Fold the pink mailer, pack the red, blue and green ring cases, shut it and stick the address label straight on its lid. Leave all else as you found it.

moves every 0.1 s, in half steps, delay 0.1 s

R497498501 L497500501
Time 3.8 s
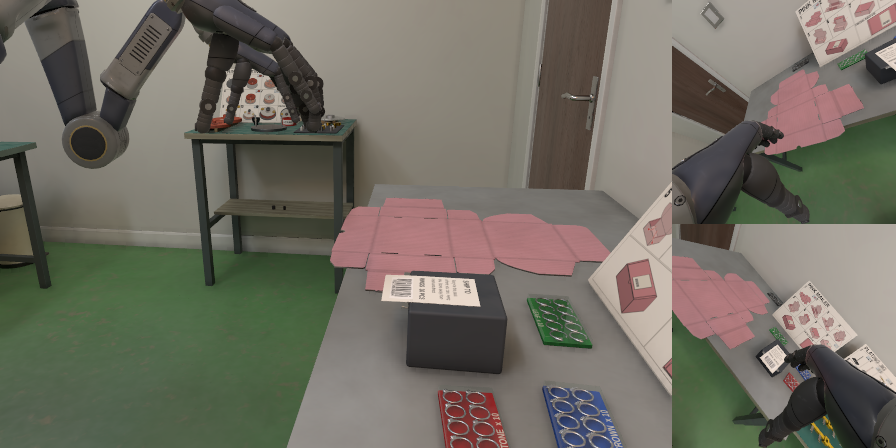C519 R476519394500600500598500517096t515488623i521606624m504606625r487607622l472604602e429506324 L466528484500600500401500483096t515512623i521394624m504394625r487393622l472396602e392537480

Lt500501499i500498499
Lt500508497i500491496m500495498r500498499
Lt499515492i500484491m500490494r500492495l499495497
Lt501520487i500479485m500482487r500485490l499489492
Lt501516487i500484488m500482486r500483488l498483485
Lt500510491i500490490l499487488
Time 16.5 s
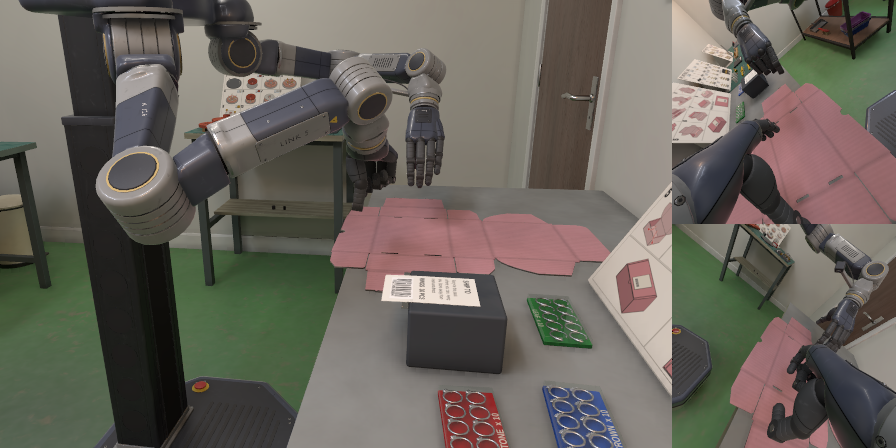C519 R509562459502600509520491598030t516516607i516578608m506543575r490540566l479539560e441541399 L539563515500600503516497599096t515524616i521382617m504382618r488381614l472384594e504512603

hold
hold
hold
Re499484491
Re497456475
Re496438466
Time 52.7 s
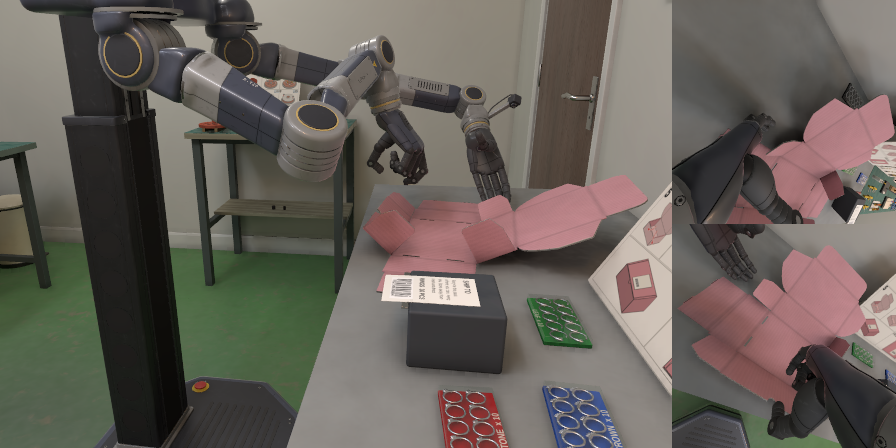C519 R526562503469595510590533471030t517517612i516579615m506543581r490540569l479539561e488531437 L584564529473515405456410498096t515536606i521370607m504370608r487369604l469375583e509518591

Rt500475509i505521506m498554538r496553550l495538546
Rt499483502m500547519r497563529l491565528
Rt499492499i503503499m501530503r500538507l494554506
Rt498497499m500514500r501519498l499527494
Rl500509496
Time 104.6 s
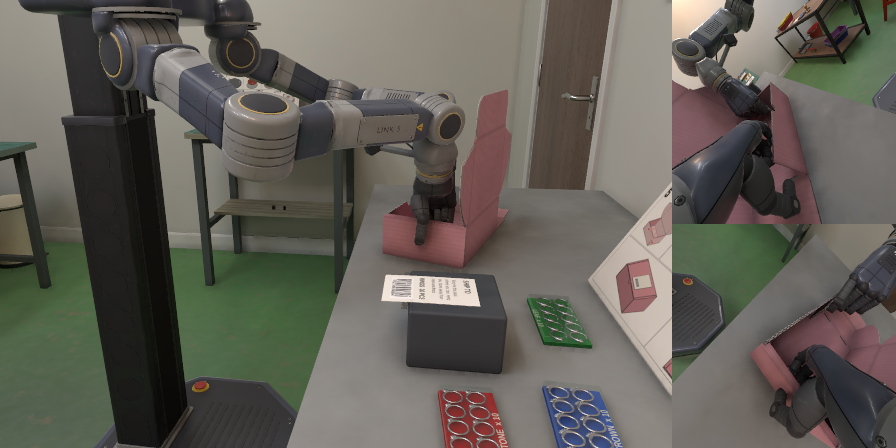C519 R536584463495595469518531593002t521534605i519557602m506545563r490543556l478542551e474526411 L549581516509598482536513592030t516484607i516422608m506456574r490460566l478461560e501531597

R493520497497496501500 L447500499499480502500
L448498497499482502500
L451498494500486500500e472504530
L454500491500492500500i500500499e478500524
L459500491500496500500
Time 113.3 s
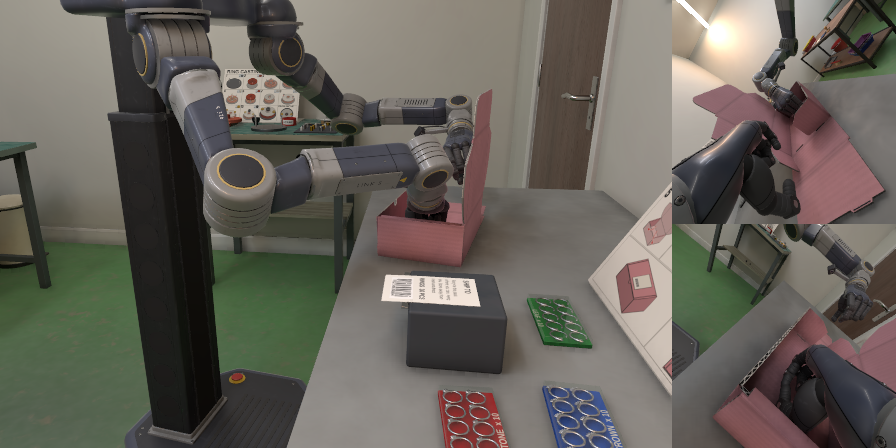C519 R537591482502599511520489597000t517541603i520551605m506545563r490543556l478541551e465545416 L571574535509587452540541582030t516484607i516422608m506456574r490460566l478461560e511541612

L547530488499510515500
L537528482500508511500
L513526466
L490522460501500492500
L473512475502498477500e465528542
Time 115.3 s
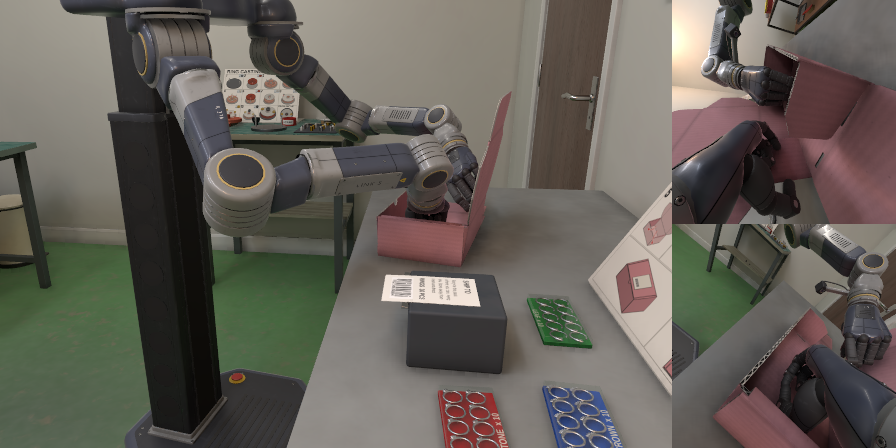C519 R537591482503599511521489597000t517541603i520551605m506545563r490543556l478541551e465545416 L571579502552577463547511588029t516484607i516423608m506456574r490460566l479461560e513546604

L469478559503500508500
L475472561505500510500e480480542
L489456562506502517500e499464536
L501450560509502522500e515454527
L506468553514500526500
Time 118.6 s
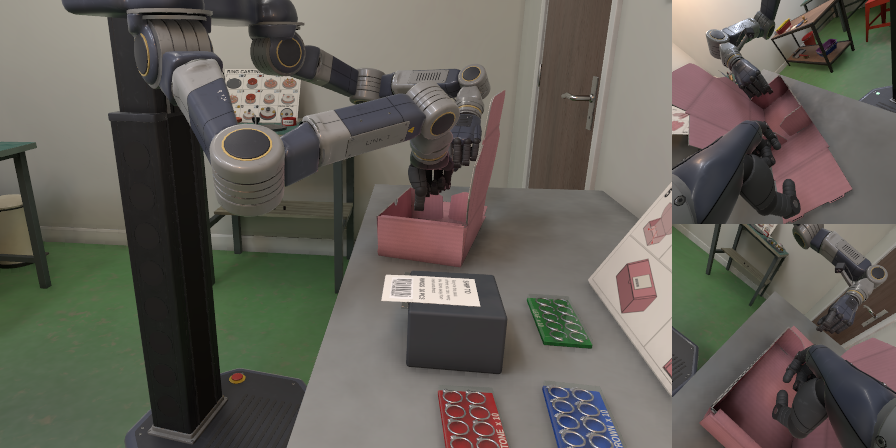C519 R537570481502600508522492597004t517533606i518562608m506542572r490540566l478539558e469536412 L566569540496600492539509592030t516484607i516422608m506456574r490460566l479461560e521525613

R488478459478514509500t500498500i500501500m500501502
R486490452471518508500t499495501i499505500
R484494451469520508500t500499500i500502500m500501501l500500501
R486504458470516510500t500497500i500504500
R489518466470512510500i500501500e516464497
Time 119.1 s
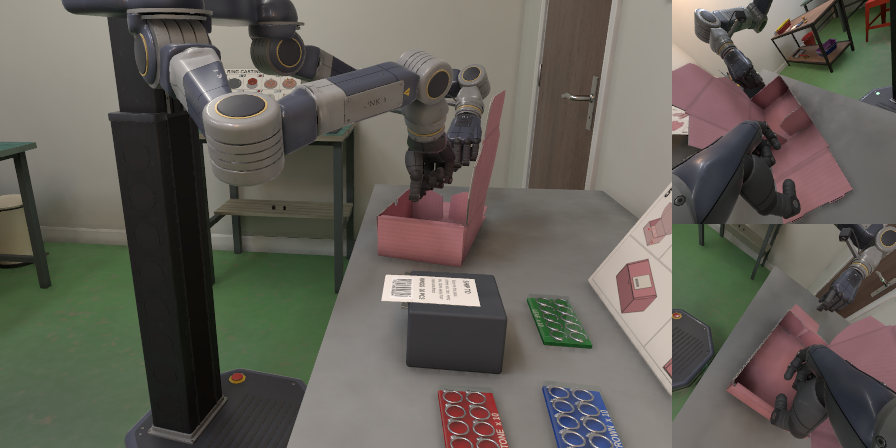C519 R534565469494599485536516592011t517528607i517566608m506543574r490540566l479539559e469525407 L566569540496600492539509592030t516484607i516422608m506456574r490460566l479461560e520525613

R492532476472508511500t500499500e522472504 L499506502
R494540487475504510500t500502500i500498500 L500512506
R495538496480500507500t500502499i500498499 L502516507
R496528499485500505500t500501500i500499500 L502516507
R498520499490500503500t500501499i500498499 L502516507500502500500
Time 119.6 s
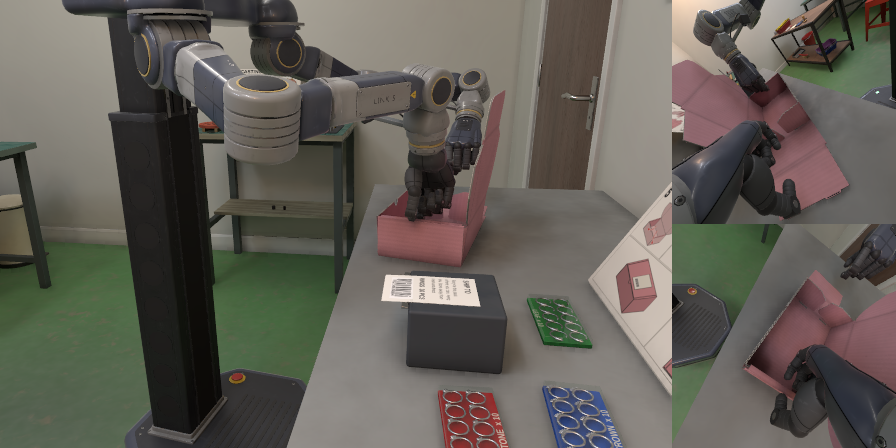C519 R532574463484592464537540584011t517529606i517566608m506544574r490540566l479539560e475520408 L566572541496600492539509592030t516484607i516422608m506456574r490460566l479461560e520526613

R498516499495500502500t500506498i501494498m500500498r500500498l500500498 L501516509
R497512501497500503500t500504500i500495500m500500501r499500500l500499500 L502516507
R497508501t500498501i500496501m500500501r500500501 L502516507
Ri500496501r500500501 L502516507
R498502499i500495500 L502514507e503498497
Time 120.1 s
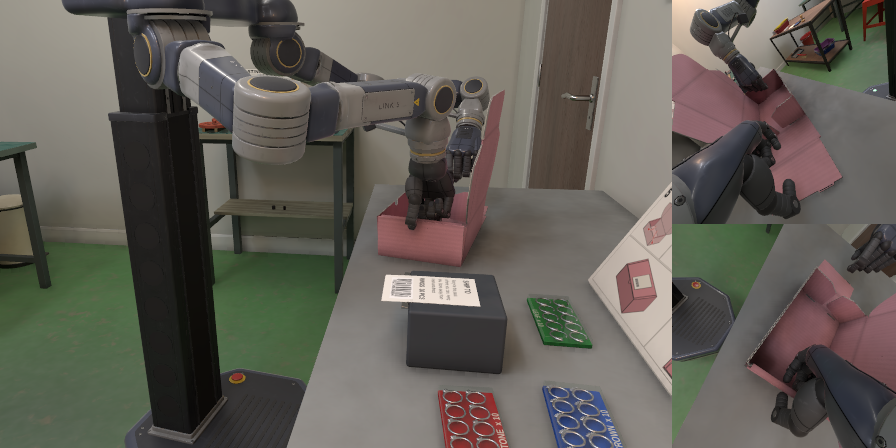C519 R532577463482590460536544582007t517530606i518560608m506543574r490540566l478539559e477520410 L567576543496600492539509591030t516484607i516422608m506456574r490460566l479461560e520528612

Ri501495500 L502514507
Rt500502499i500499499 L502516507
R498500499t501508497i501494496m500500498r500500498l501501498 L502516507
R498502499t501514494i502489493m500500497r500500497 L502514507
R497506501498500499500t502516493i503486491m500500497r500500497l501501497 L502516507
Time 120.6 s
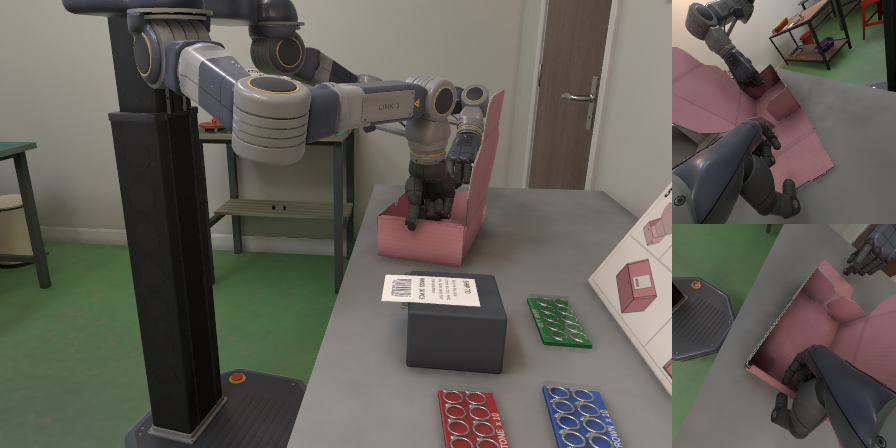C519 R532578463482590460536544582004t518531606i519557607m506544573r490540565l479539558e477520410 L568581545496600492539509591030t516484607i516422608m506456574r490460566l479461560e519529612

R496514499t501514493m500500497r500500497 L502516507
R496516499t501515492i503485491m500500497r500500497l500500498 L500510504
Ri502486494m500500497r500500497l500500498
Ri502487495m500500497r500500497l500500498
hold
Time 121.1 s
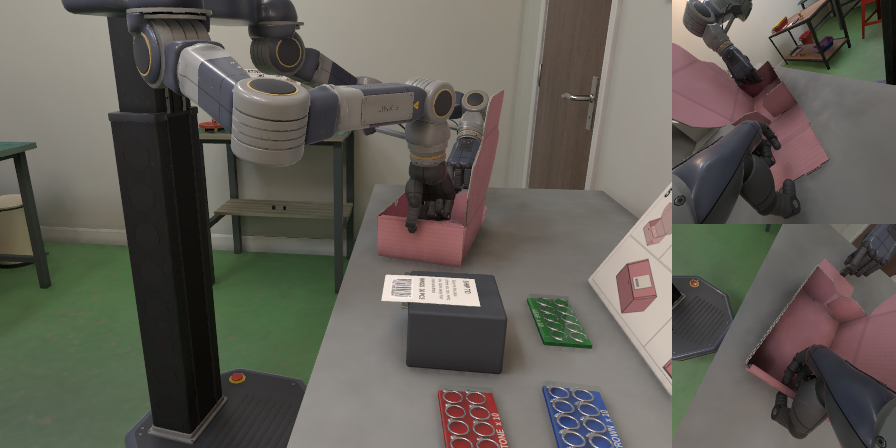C519 R533578463483590460537544582002t518532607i520555605m506544568r490540561l479540555e477521410 L569584546496600492539509591030t516484607i516422608m506456574r490460566l479461560e519530611

Rt501516491m500500497r500501497l500501498
hold
Rt501516490m500500497l500501498
R494512498i502488495m500501498r500501499
hold
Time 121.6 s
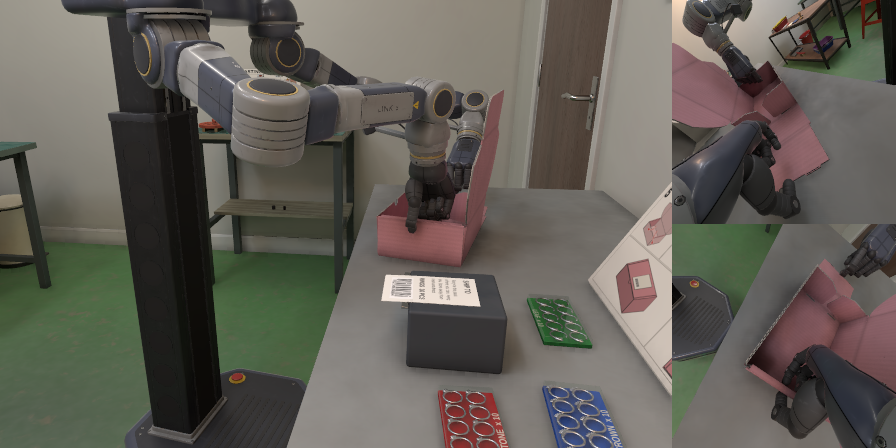C519 R533578463483590460537544582002t518532607i519555605m507544564r490541557l478541552e477521410 L569584546496600492539509591030t516484607i516422608m506456574r490460566l479461560e519530611

hold
Ri502488496m500501499r499501499l500501499 L498516499
L499534497
L498534495
L495526492
L493514485e504500495
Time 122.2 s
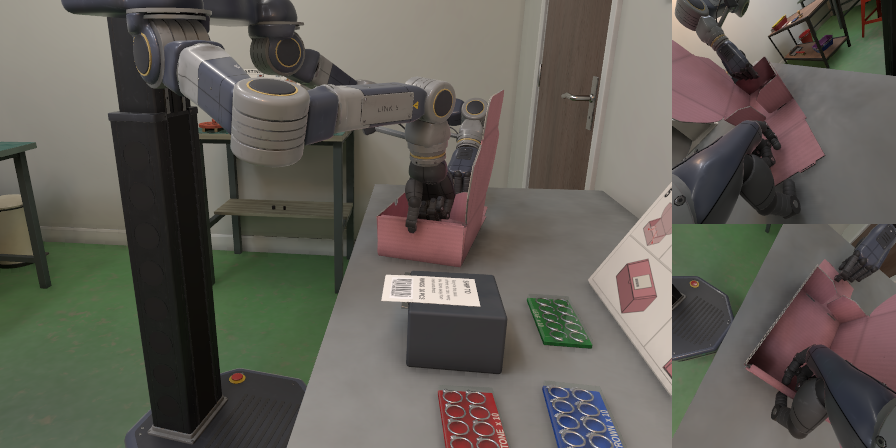C519 R533578463483590460537543582003t518532607i520555605m507545562r490542556l478542551e477521410 L569589546496600492539509591030t516484607i516422608m506456574r490460566l479461560e519533610

L490508481e503498497
L492508486500502500500e502504494
L495508492
hold
hold
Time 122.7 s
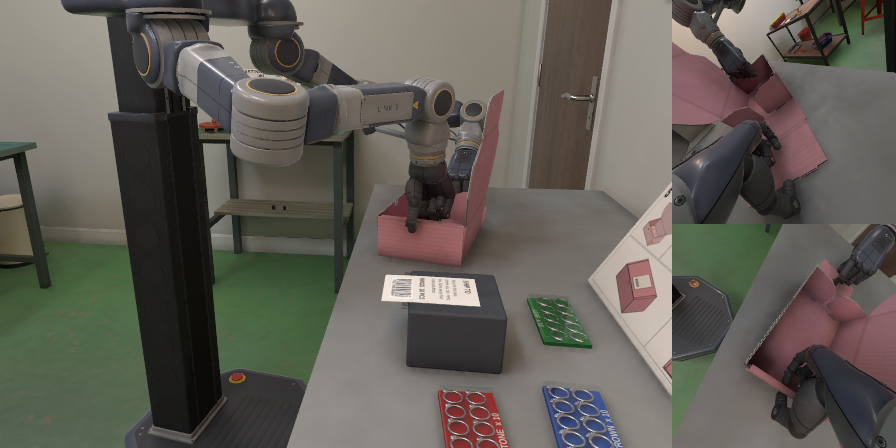C519 R533578463483590460537543582003t518532607i520555605m507545562r490542556l478542551e477521410 L568590544497600493540508591030t516484607i516422608m506456574r490460566l479461560e519533610

Rt500517489i501488497r500501500 L493508491
L492508488
Rt501516490i501487493
hold
hold
Lt500498500
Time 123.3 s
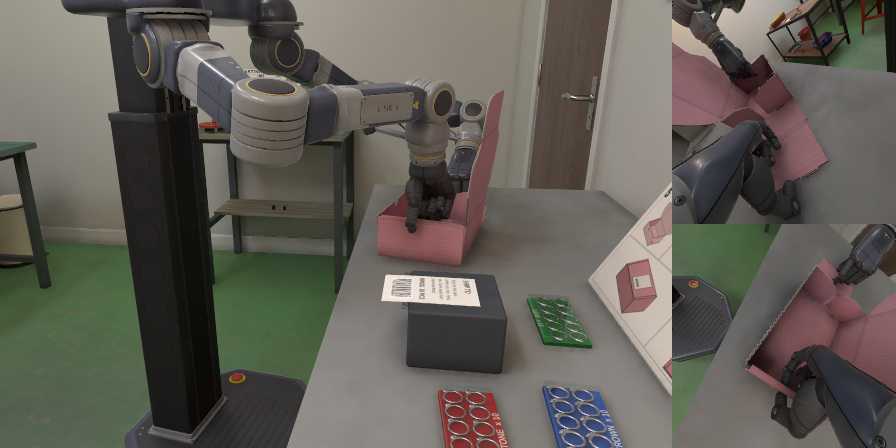C519 R533578463483590460537543582003t518532607i520555606m507545562r490543556l478542551e477521410 L568590544497600493540508592031t516485607i516422608m506456574r490460566l479461560e519533610

L493506489
L495498492492500505500
L494486493485500507500
L494474493477502510500t499497499
L495466492472502513500t499496498
L493462489469500514500
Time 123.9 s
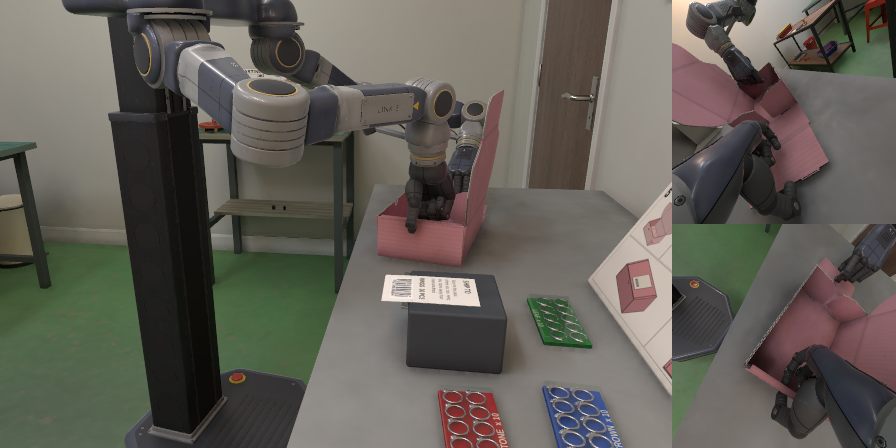C519 R532579463482590460537544582003t518532607i520555605m507545562r490543556l478542551e477521410 L568587543493598483539518590032t516486608i516422608m506456574r490460566l479461560e518534609

L491460484467500513500
L490458481467502515500t499496498e502510488
L489454479467502515500e504508489
L487446472472502513500
L483442466477500510500
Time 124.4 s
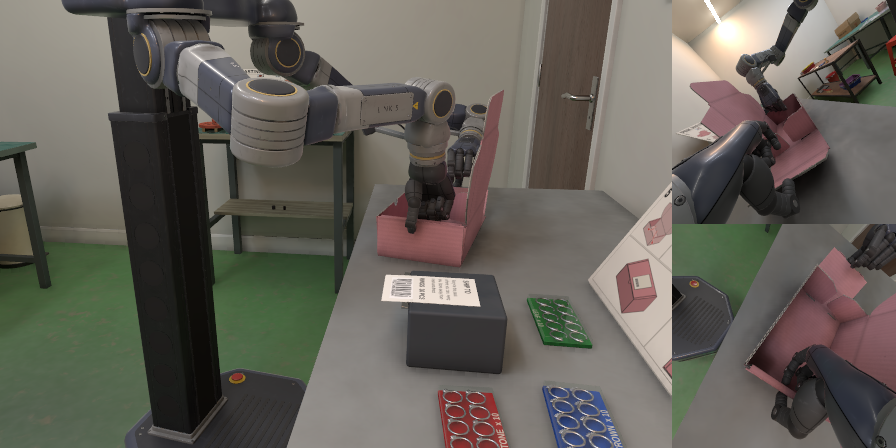C519 R532579463483590460537544582003t518532607i520555605m507545562r490543556l478542551e477521410 L566576540481587456535548580028t516482606i516422608m506456574r490460566l479461560e518537608

L479440454487500506500t499500500
Ri501487495 L474444443t500501500
L470452433501500498500e504492500
L469462429505500498500t501502501
L469474429507500498500
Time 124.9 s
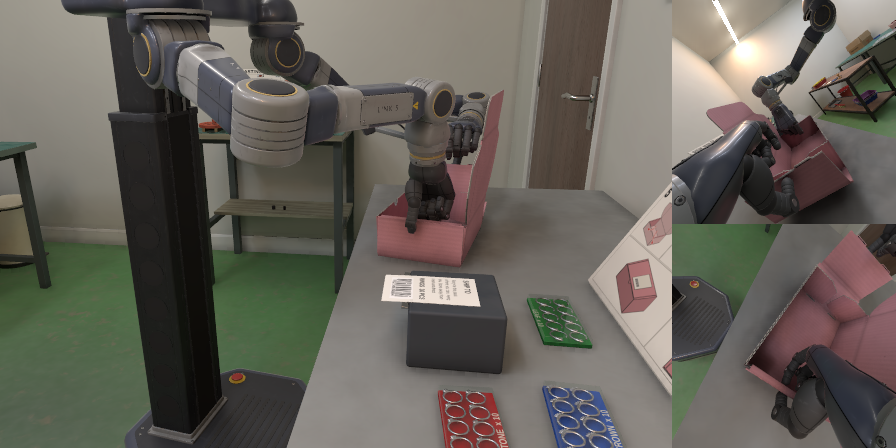C519 R532578463483590460537544582003t518532607i520555605m507545562r490543556l478542551e477521410 L560561527477582448533557575028t515482606i516422608m506456574r490460566l479461560e517538607

L469486430508500497500
L469498435508500497500t500501500e514496486
L472508438508500497500e515496484
L474516443508500495500e514500480
L477520448508500495500e512500479
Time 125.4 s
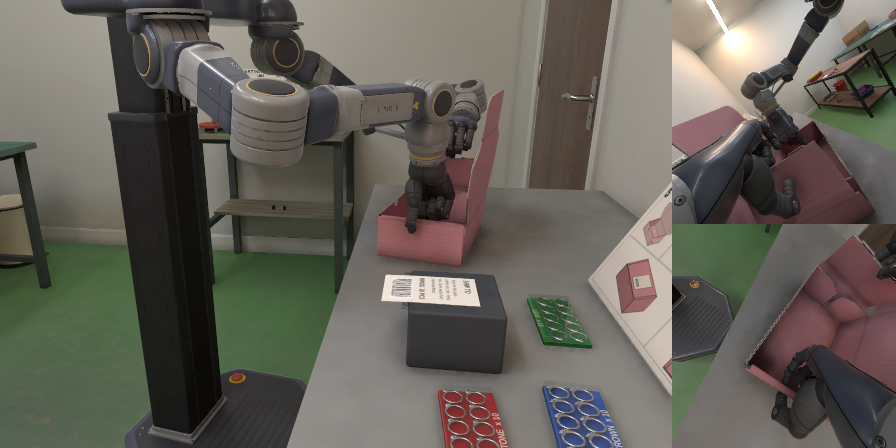C519 R532578463483590460537543582003t518532607i520555605m507545562r490543556l478542551e477521410 L552558509479587455535550580030t516484607i516422608m506456574r490460566l479461560e521537604

L479524454508500495500e512500479
L481530459510500495500e512500479
L484532468510498495500e511498483
L488534476513500494500
L493532485513500494500
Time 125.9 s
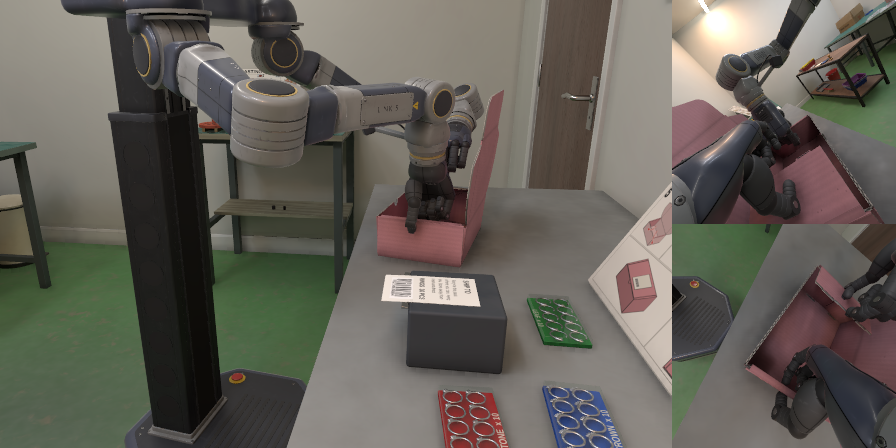C519 R532578463483590460537543582003t518532607i520555605m507545562r490543556l478542551e477521410 L547565497484592464537540584030t516484607i516422608m506456574r490460566l479461560e524536599

L498522495510500495500
L507480520500500500500
L519440546488500504500
L528430566482500508500e483492539
Rt500516489i501488495 L531438576482500508500e482492536
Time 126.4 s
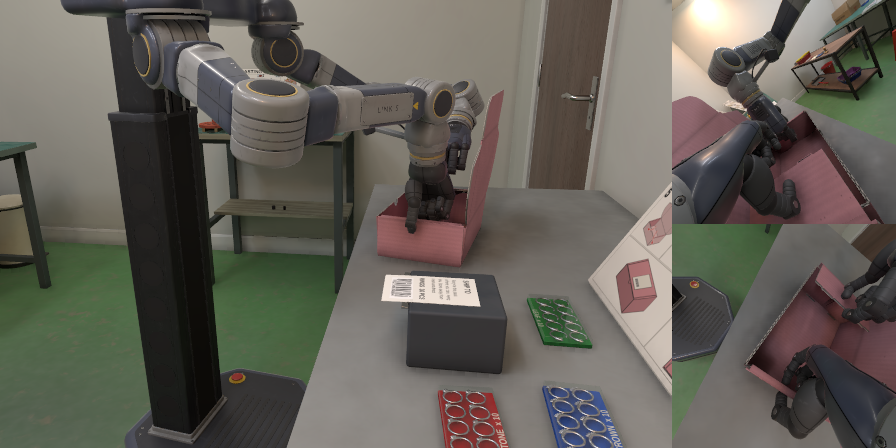C519 R532578463483590460537543582003t518532607i520555605m507545562r490543556l478542551e477521410 L549563500485593467537536585030t516484607i516422608m506456574r490460566l479461560e525534600

L535450584482500508500e479498533
L537464589482500508500e481502527
L538482591482500508500e483504522
L538502591485500507500e488504515
L532534585485500507500t500497500i500503500r500500499l500500499e488514504
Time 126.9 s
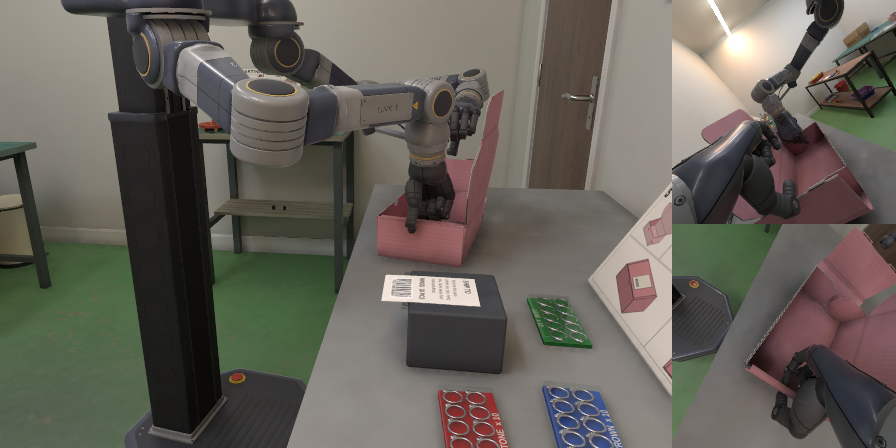C519 R532578463483590460537543582003t518532607i520555605m507545562r490543556l478542551e477521410 L558551522479585451534553578030t516484607i516422608m506456574r490460566l479461560e519534609

L522556572487502506500t500499500i500502500r499500500
L512542543492502503500t500496499i500503499m500500499r500500499
Lt500500499i500500499m500501500r500500501
Lt500501500i500499500l501500501
L499500497502500501500m500500501
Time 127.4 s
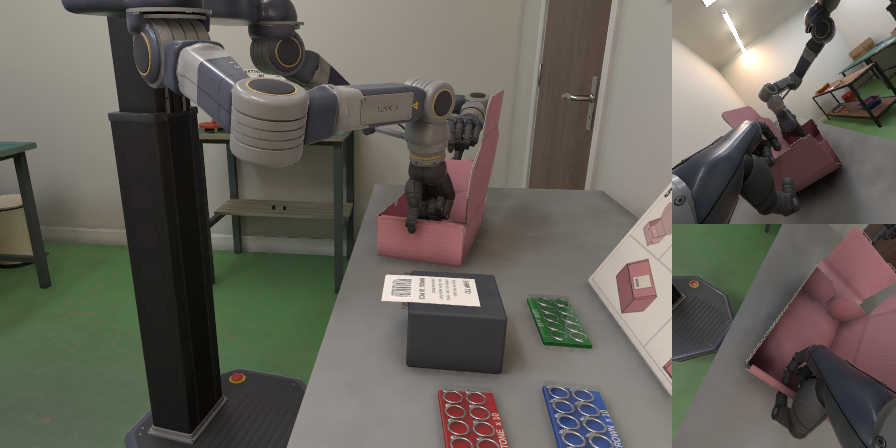C519 R532578463483590460537543582003t518532607i520555605m507545562r490543556l478542551e477521410 L564559537475578443532562572026t516481606i516425607m506456574r490460566l478461559e517537609

L497506497
L495542490
L491572478
L479550454e496524483
L470512433e495516492
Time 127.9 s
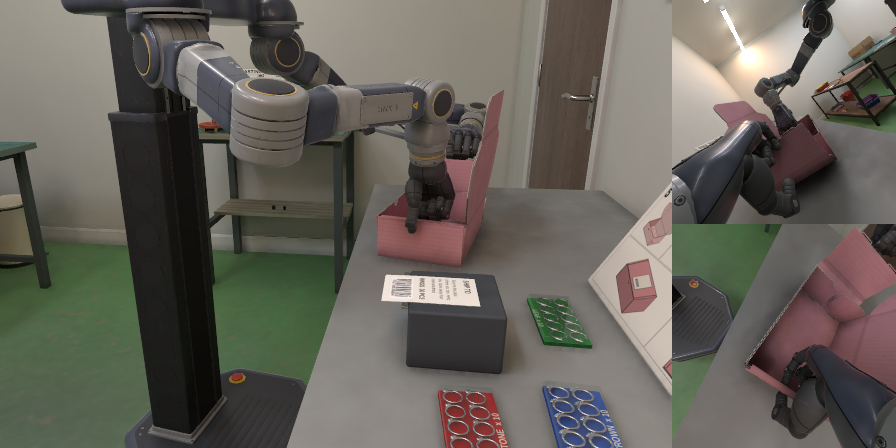C519 R532578463483590460537543582003t518532607i520555605m507545562r490543556l478542551e477521410 L563568535475579444531562572028t516483607i516423608m506456575r490460567l479461560e516541606

L466498425503500499500e495514490
L469502430503500497500e498514489
L474508439508500497500i500501500e502508488
L477514448513500494500t500499500r500500499e506500489
L485522467523498490500
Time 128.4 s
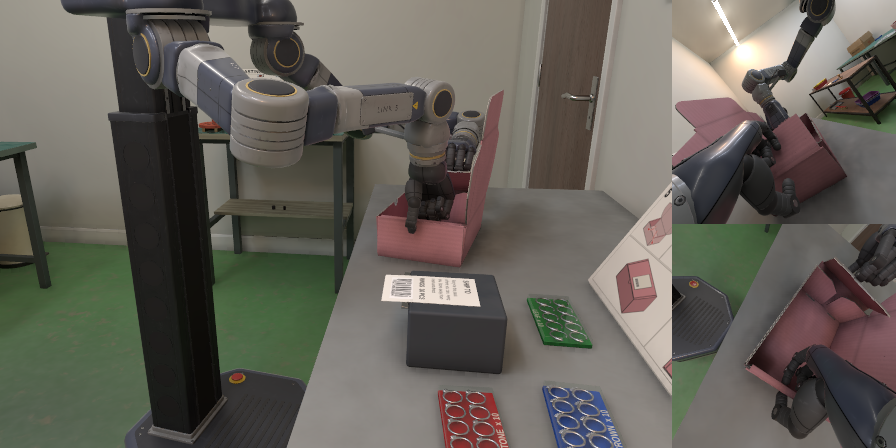C519 R532578463483590460537543582003t518532607i520555605m507545562r490543556l478542551e477521410 L555570517476581447533559574028t516483607i516424607m506456575r490460567l479461560e516544603

L493524485531498486500t501498500
L498520495533500485500t500497499i500503499m500500499l500500499
L498516499533500485500t501493499i501507499m500500497r500500497l500500497
L498512499533500487500t500496499i500504500e525460503
Ri501488496 L499512502533500487500m500500497r500500497l500500497e528456500
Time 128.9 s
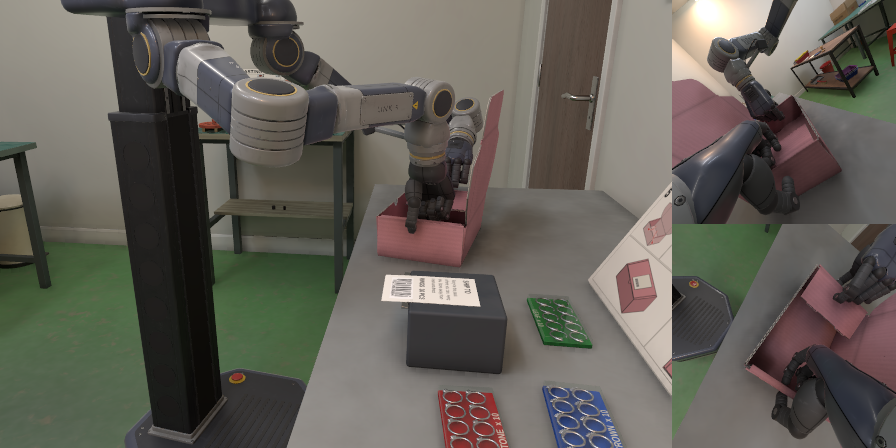C519 R532578463483590460537543582003t518532607i520555605m507545562r490543556l478542551e477521410 L553576513487595471538532587022t516479606i517426606m506456573r490460565l479461559e520538604

L500510504531500486500t500499500i500501501r500499498l500499498e528458493
L500508504530500488500i500501501
L500508506530500488500
L500510506531500486500
L500514506533500487500
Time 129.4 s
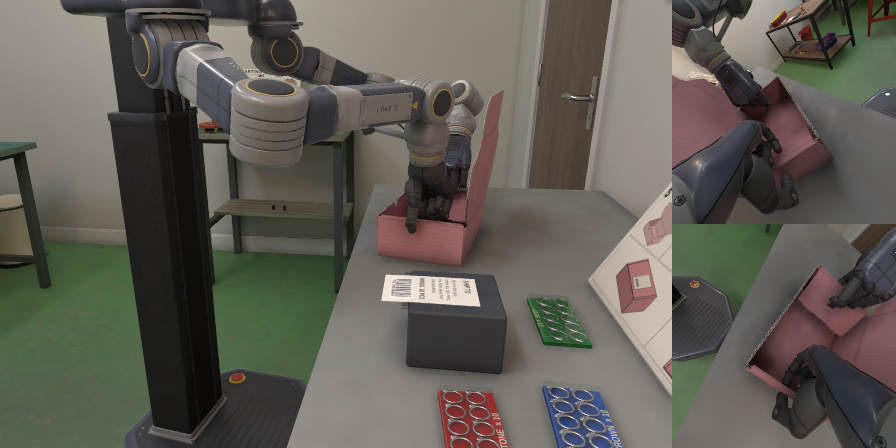C519 R532578463483590460537543582003t517532607i519555605m507545562r490543556l478542551e477521410 L554577514499600499540501592018t516476606i517429606m506456569r490459562l479460556e527526602

L498518506533500487500
L498520506530500490500e521468474
L500518506524500492500e518472475
Rt500516489 L502516507517500494500t500498500i500503501
L503514510510500495500l500500501
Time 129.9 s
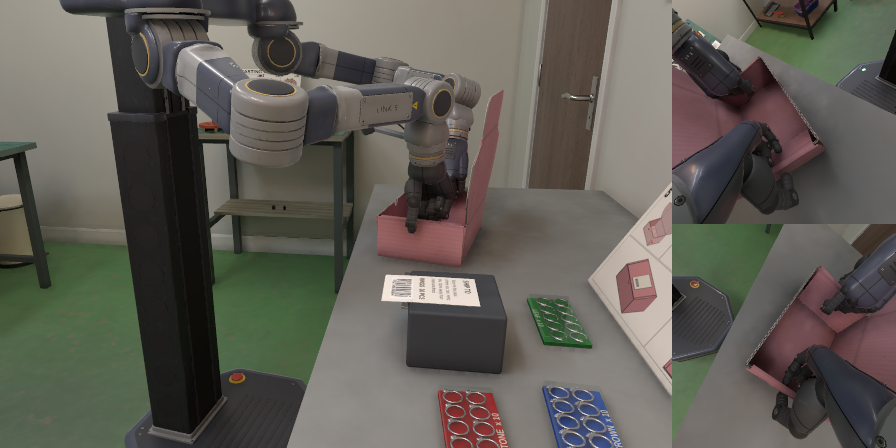C519 R532578463483590460537543582003t517532607i519555605m507545562r490543556l478542551e477521410 L554579515511596525538472588018t516476606i517429606m506456567r490459562l479460556e534517595

L503512510508500497500t500497500i500503500
R498512499497500501500 L503510510507500498500t501497500i501503500
L503510510509500499500
L503510510509500499500
L503510510507498498500t500498499i500502500
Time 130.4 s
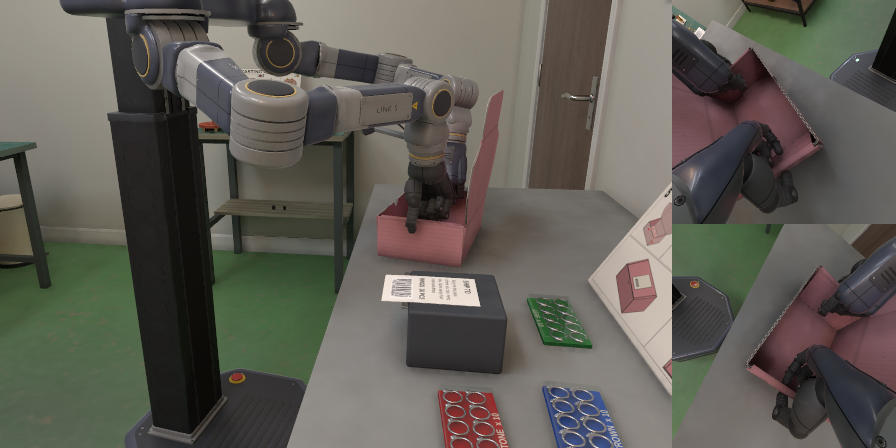C519 R532578463483590460537543583003t517532607i519555605m507545562r490543556l478542551e477521410 L554580515515593533538464585013t517473606i518433606m506456567r490459562l478460556e535514591

L501510509507498498500t500497499i500503500
L501508509507500498500t500496499
L503504510i500504500l501500499
L503504510504500500500t501495498m500501500r500500499
L503504510506498500500t501494498i501505499
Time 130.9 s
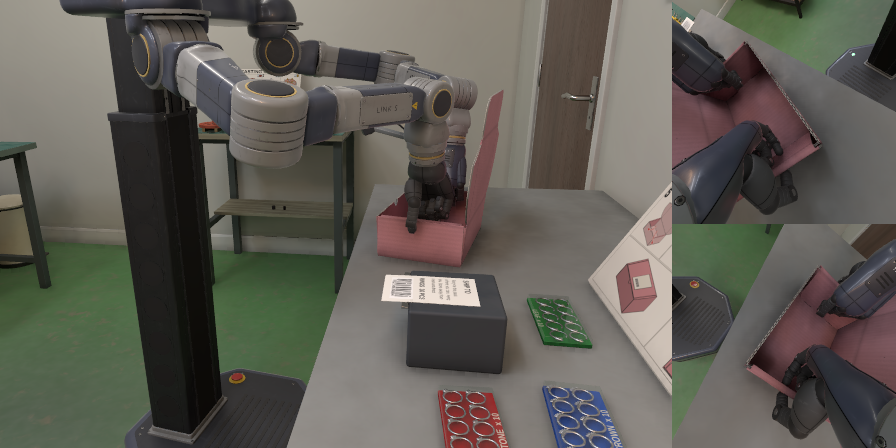C519 R532578463483590460537543583003t517532607i519555605m507545562r490543556l478542551e477521410 L554581515517591538537459583012t517472606i518434606m506456569r490459562l479460556e536513589

L503504510504498500500i501506499m500500499l500500499
Lt501493497r500500499
Li501507499m500500499l500500499
Lt501492497m500500499r500499499
L503502508
L503500508504500500500t501491496i501509498m500500499r499499499l500500499
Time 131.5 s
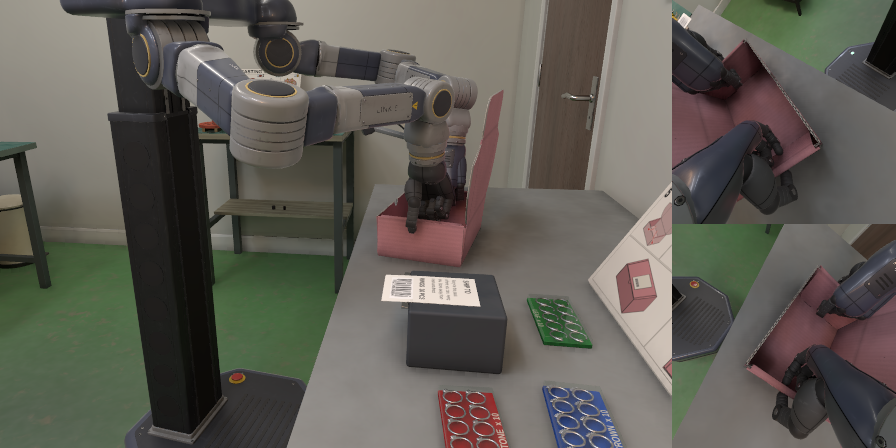C519 R532578464483590460537543583003t517532607i519555605m507545562r490543556l478542551e477521410 L554581515517590540536457583011t517471606i518433606m506456568r490459560l479460554e536513589

Rt499516488 L503496508
L503492508505500498500t501490495i502510497m500500498r500500499l500499499
L502490507507500498500
Lt501489495i502512496r500500498l500499499
L502498507503500499500
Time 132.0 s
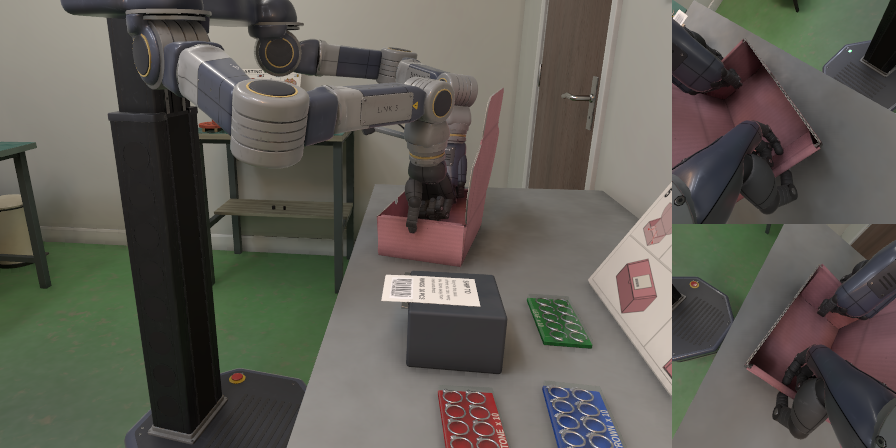C519 R532578464483590460537543583003t517532607i519556605m507545562r490543556l478542551e477521410 L554579516518589542536454581011t517471606i518433606m506456565r490458559l478459553e537511587

Lt501488494i502513495m500499499r500499499
hold
Lt501487493i502514495m500499499r500499499l501500499
hold
hold
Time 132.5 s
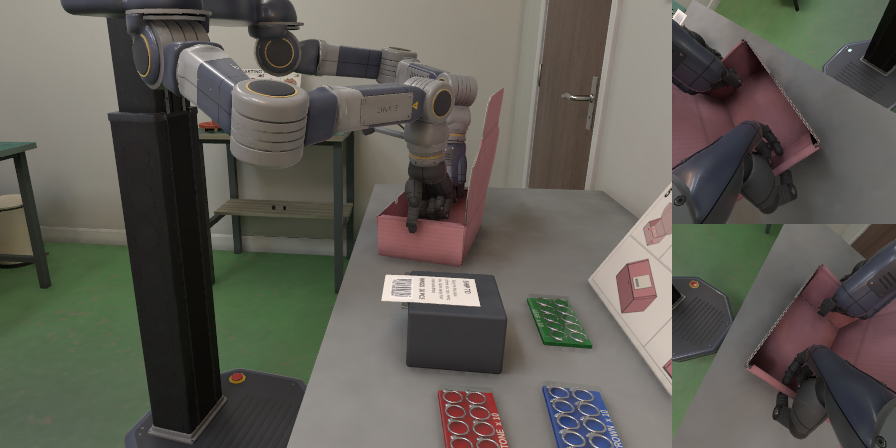C519 R532578464483590460537543583003t517532607i519556605m507545562r490543556l478542551e477521410 L554579516519589542535454581011t517470606i518434606m506455564r490457557l478458552e537511587

L500506504
L501512503t502485493i503514494m500500499r500500499l500500499
L499512502503500499500e502496494
L498510499504500500500
L496514499504500500500t501485494i500507499
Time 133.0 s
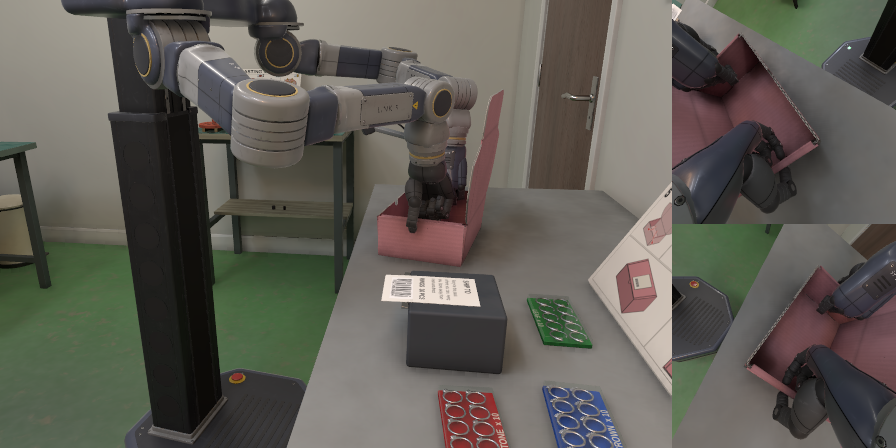C519 R532578464483590460537543582003t517533607i519556605m507545562r490543556l478542551e477521410 L555581517520588543535452581003t518467605i520442603m506454563r490457556l478458551e537511587

L498516499504500500500m500501500
L497514501t501484492
Lt502484491
Li500505501
hold
L497510501
L499502502489500507500
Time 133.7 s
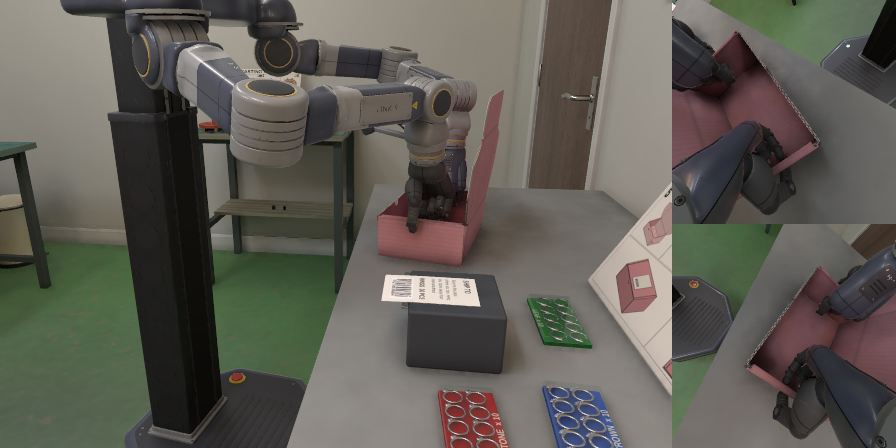C519 R532578464483590460537543582003t517533607i519556605m507545562r490543556l478542551e477521410 L555582516520587545535451580002t518467606i519444602m506455563r490457556l478458551e537511586

L499492504476500512500
L500486504469500514500t502484489
Rt503515491i503486494 L500484504467498513500
L502484505467498513500t502483488m500501499
L504490506467498513500t502484488m500502499e473536537
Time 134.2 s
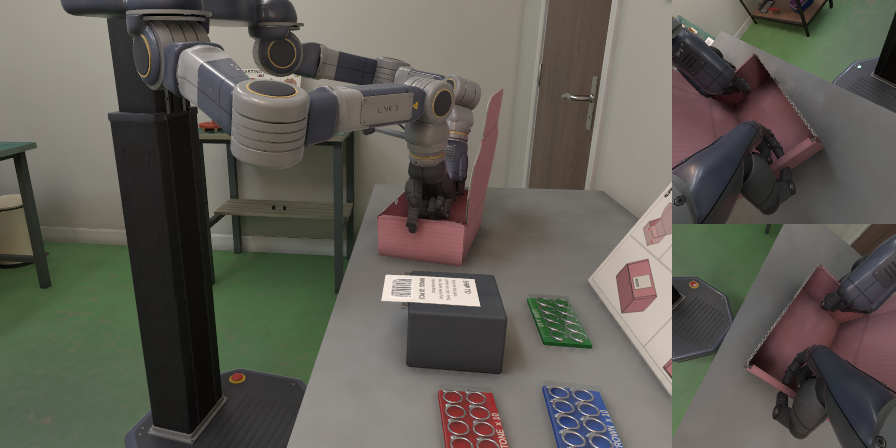C519 R533578464483590461537543583003t517533607i519556605m507545562r490543556l478542551e477521410 L554580516511597524540474588003t518467607i519446605m506452565r490456555l478458551e533517595

L505500504472496513500m500502499e477532528
L504506501479494509500m500502499
L502510501486496508500i500502499m500502499
L501518498491496507500t501483487
L499524497i500501500
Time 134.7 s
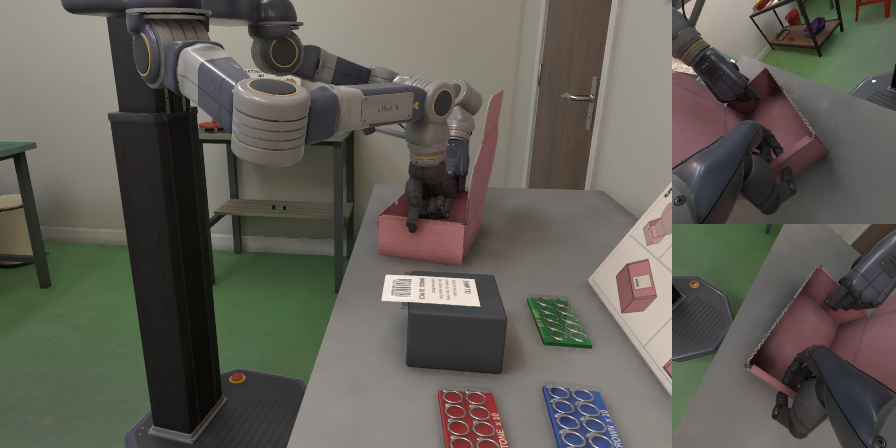C519 R533578464483590460536543583003t518533607i519556605m507545562r490543556l478542551e477521410 L554580515505600507542492590004t518468608i519447605m506451567r490456556l478458551e529524601

L498528495495494507500t501484489i501504496
L497534492495494509500
L497538492
L496538494i501503498
L496538494
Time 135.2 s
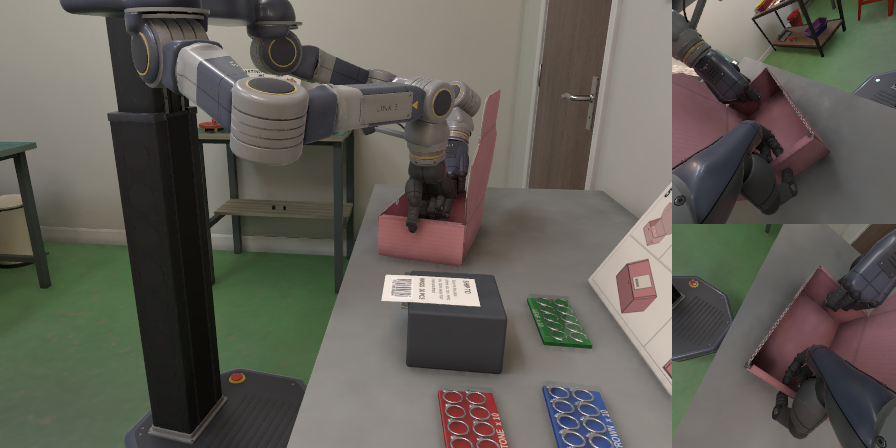C519 R533578464483590460537543582003t518533607i519556605m507545562r490543556l478542551e477521411 L554580515506600505542493591004t519469608i520448603m506451567r490456555l478459551e528525601

hold
Li500502499
hold
R496510494499500502500 L496536494498496510500
R497500497504500500500 L498526495509496505500
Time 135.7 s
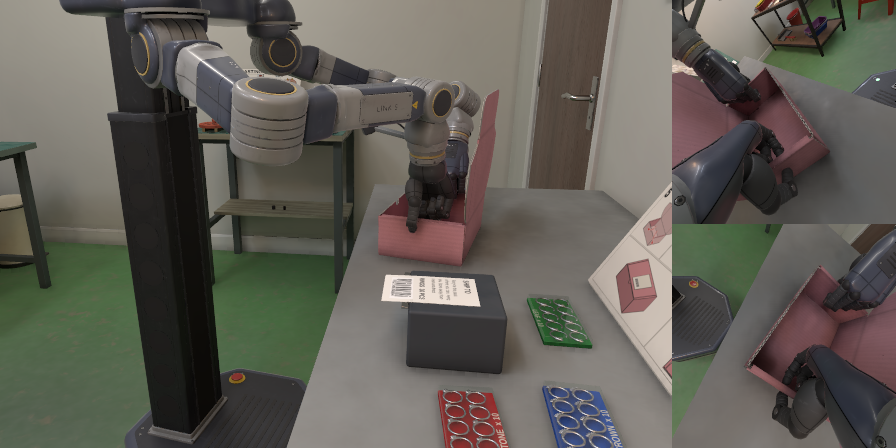C519 R533578464483590460537543582003t518533607i519556605m507545562r490543556l478542551e477521411 L554581515506600505542493591004t519469608i520448603m506451567r490456555l478459551e528525601

R499490497507500498500 L498516495517494500500
R501482498510500497500 L498506495520494497500m500502499
R503478503508500495500t501512494i502490495e490492492 L498498499520496497500t500489494i500503499m500501499e519468477
R500484504t500503498i500497498 L496496500t500497499i500502500m500501500r500500501
R499492504501500498500t500499500i500501499 L496496500504498501500t500502500i500501500m500499500r500499499
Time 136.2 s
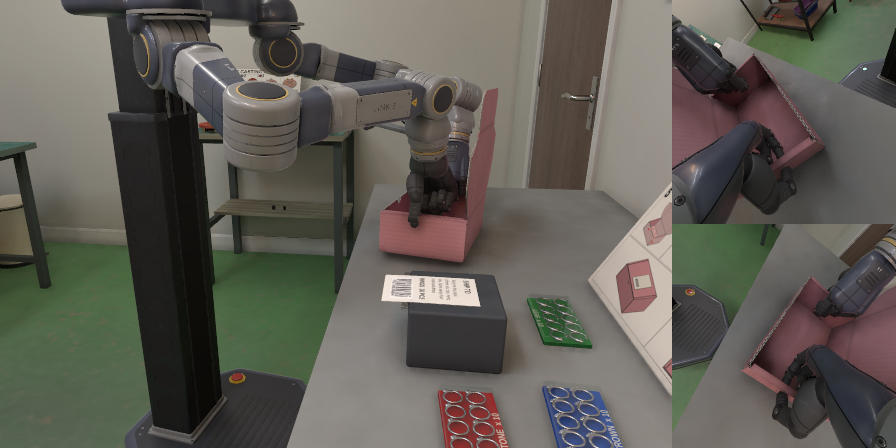C519 R533575464486593467538536585003t517533607i519555607m507545562r490543556l478542551e474522409 L555580515511597522540476588003t519467608i519446603m506452566r490457556l478459551e532519596

Rt500498500i500502499
hold
L496500499
hold
hold
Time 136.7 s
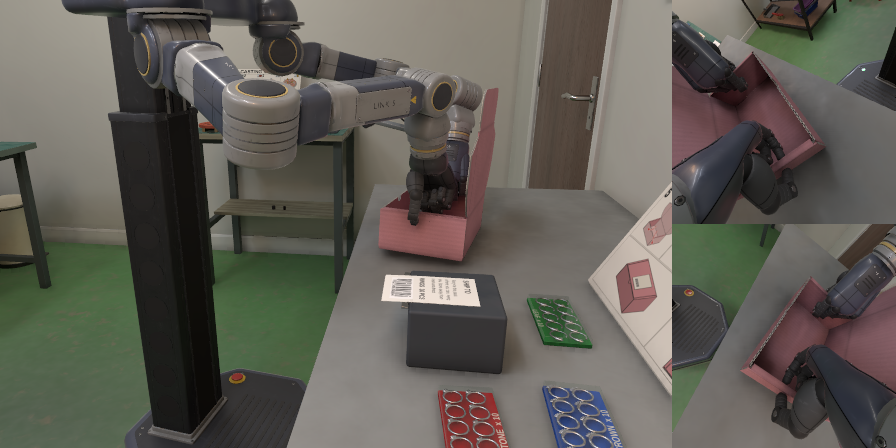C519 R533575464486593467538535586006t517530608i519557606m507545562r490543556l478542551e474521408 L555580515510597523539475589006t519470608i520446603m506452566r490456555l478459551e533518596

R497498501t500498499i499502500 Lt500502499i500498500
L497498501
Rt501498499i500502500 Lt501502499i500498500
Lt501501499
Rt500498499i499505500m500499503r500499502l500499501 Lt500503499i499495501m500501501r500501501l500501501
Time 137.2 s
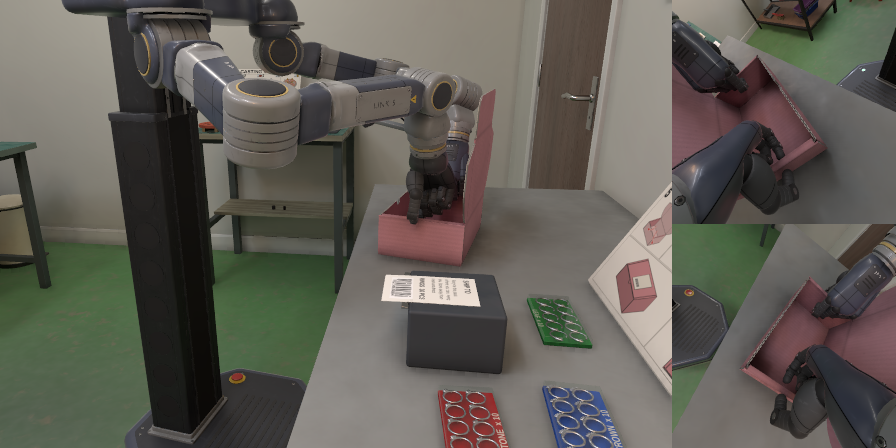C519 R533574464486593467538536586010t518528607i518559606m507545562r490543556l478542551e474521408 L554580515510597523539475589009t519472607i520444603m506451566r490456555l478459551e533518596

Rt499500500i499505501m500498507r500500504l501497503 L498498499t499500500i499493503m500501502r500501503l501503503
R498498499503500499500t499498500i499507501m500498507r500499504l500499504 L498496499497500501500t498502500i498490503m500503505r500503506l500501504
R498494499507500498500m500499507r500499503l501499503 L497490501i498493503m500502504r500504505l500501503
R497490501512500496500t499496500i499506501m500500505r500497504l501499505 L499486502495500502500t499503500i499493502m500502503r500502506l500500505
R498488499518500492500t500497500r500498504 L497478501492500503500t499503500i499495501m500502503
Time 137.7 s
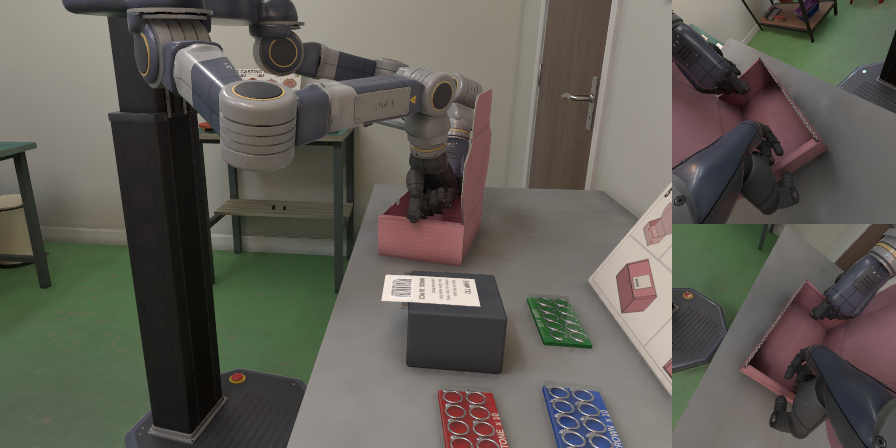C519 R533574465487595471538532587015t517525607i517567607m507543571r490541561l478540555e473522408 L554579515509597521540477589016t518475606i517433607m506454571r491460561l478461555e533518596

R496484499524502488500t500496500i500505500r500499504l500500504 L497470501488500504500t499504500i499495500r500499503l501500504
R493468502528500487500i500503500m500500501 L494454504480498507500i499496500m500501502r500500502
R490454498528502487500t500496500i500504500 L490442509474496512500t499504500i499496500e480508535
R489448483526510488500i499503500 L486446520476486508500t499504500i499496500e471506549
R485452467519518490500t499497500i499504500 L484456532482476504500t499504501i499496500e460508560
